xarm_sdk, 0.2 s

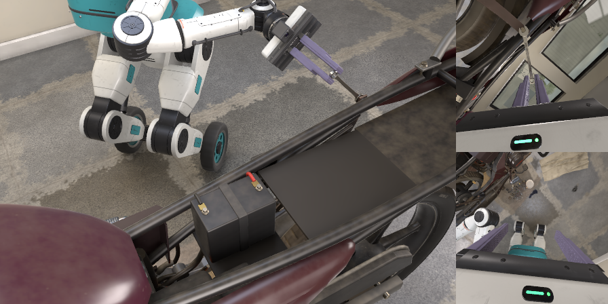R 372 10 1042, 0 0 -100, 0 -100 0, 128. L 344 650 852, 69 72 -2, -52 52 67, 15. Camera 1054 698 1354, -65 -25 -72, -31 95 -5
right.set_servo_cartesian([372.5, 10.2, 1042.5, -180.0, 0.0, 0.0])
right.set_gripper_position(850)
left.set_servo_cartesian([343.6, 649.8, 852.1, 91.9, 47.7, 137.7])
left.set_gripper_position(97)

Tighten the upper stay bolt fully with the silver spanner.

right.set_servo_cartesian([372.5, 10.4, 1042.3, -180.0, 0.0, 0.0])
left.set_servo_cartesian([343.0, 651.9, 852.1, 92.4, 47.8, 138.2])
left.set_gripper_position(1)
